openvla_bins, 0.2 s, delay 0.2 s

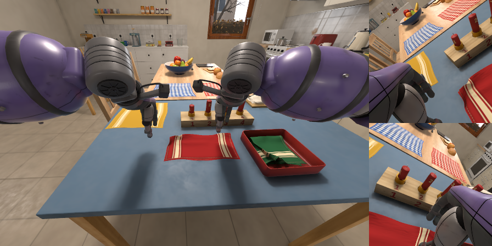R 117 2 432, 0 81 58, 23 -56 79, 40, tips 15 19 124, 21 75 125, 4 75 125, -13 75 121. L -104 15 401, 0 82 58, 3 58 -82, 40, tips 15 -19 125, 21 -75 125, 4 -74 126, -13 -75 122. Base. Camera 336, 0 -82 -57

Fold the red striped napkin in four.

126 129 127 129 133 131 108 128 128 128 128 128 128 128 128 128 128 128 128 123 129 127 128 128 128 107 128 128 128 128 128 128 128 128 128 128 128 128 128 128 128
